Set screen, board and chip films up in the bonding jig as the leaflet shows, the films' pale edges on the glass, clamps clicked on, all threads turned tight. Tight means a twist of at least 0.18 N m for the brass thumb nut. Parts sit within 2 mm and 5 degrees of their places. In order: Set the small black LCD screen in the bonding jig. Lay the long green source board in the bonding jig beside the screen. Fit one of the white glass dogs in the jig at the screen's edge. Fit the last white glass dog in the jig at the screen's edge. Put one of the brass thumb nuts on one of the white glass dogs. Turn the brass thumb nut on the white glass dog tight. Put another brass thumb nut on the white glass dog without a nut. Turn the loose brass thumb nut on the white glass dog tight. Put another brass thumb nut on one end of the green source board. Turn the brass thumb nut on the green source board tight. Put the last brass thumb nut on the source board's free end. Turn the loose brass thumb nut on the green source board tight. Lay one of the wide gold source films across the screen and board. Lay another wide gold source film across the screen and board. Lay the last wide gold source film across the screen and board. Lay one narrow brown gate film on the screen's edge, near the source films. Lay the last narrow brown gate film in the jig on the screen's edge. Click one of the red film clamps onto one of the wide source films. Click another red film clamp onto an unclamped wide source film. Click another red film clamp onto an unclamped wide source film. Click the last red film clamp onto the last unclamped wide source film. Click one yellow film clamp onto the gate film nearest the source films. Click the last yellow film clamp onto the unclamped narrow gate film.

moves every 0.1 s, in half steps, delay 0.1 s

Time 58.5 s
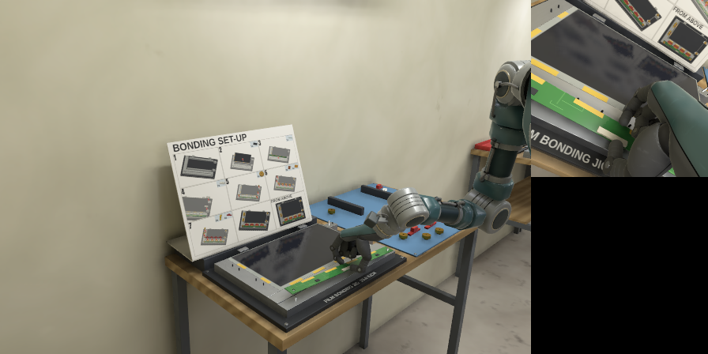C517 R550630488483598492435495575010t518529606i518564608m506543568r490542560l478540554e644602517

hold
hold
hold
hold
R500498498500498492500
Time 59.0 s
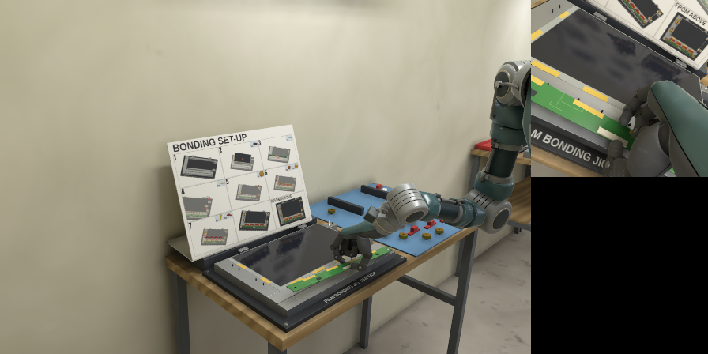C517 R550629488484598488435498576010t518529606i518564608m506543568r490542560l478540554e644602517

R500498498499498486500
R500500498
hold
R502502498
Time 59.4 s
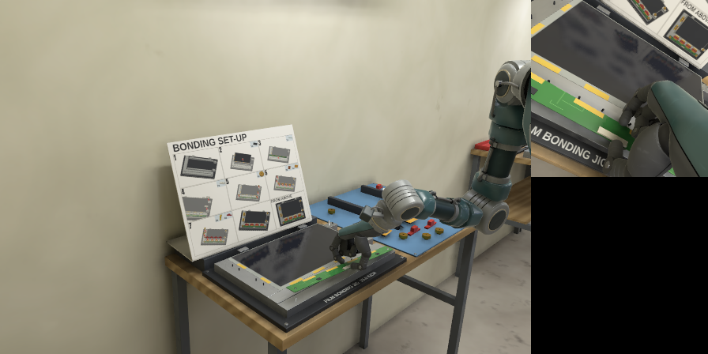C517 R550629488490599487434503575010t518529606i518564608m506543568r490542560l478540554e642602516

R502502498
R502504498
R502504498
hold
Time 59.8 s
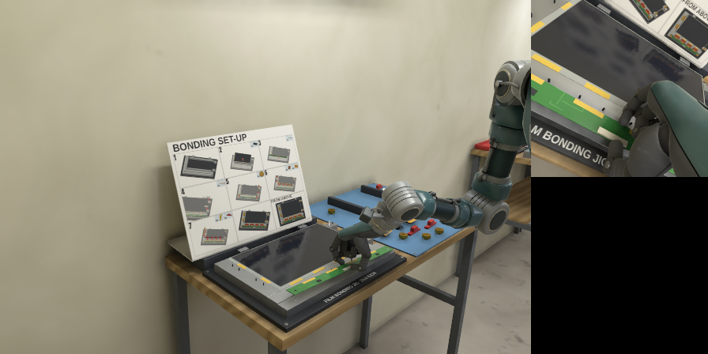C517 R551630487490599487434503575010t518529606i518564608m506543568r490542560l478540554e642602516

hold
hold
R502502500
hold
R502504500502500498500
